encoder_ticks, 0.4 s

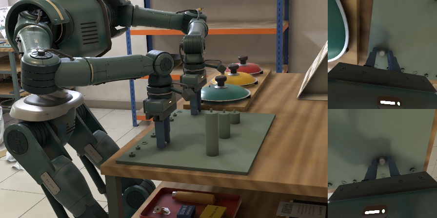R joints 69 55 -80 110 -104 87 -127, 423 -244 24, 0 -1 -100, 2 -100 1, 30. L joints 79 25 -93 101 -101 85 -102, 421 56 23, 0 0 -100, 1 -100 0, 30. Torso joints 323. Base. Camera 880 -1374 461, -36 89 -28, 93 35 -6
2834,2677,1136,3300,862,3042,605,30,2948,2335,992,3200,898,3010,883,30,323,0,0,2048

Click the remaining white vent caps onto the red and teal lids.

2834,2677,1136,3301,863,3042,605,0,2949,2335,992,3200,898,3010,883,0,323,0,0,2048
